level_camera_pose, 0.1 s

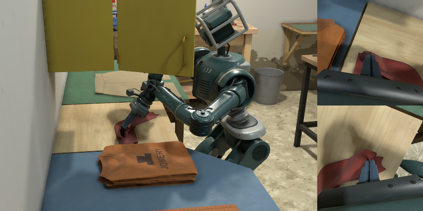R -47 731 1962, -24 94 24, 71 0 71, 3. L -139 727 1660, -62 77 -16, -23 1 97, 2. Base. Camera 1622, 0 36 93, 100 -1 0
R488683740476594524571500571003 L465682665438577484477501597002 B500500500

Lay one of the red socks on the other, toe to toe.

R490684740476594524570500571001 L467683665438577484477501597000
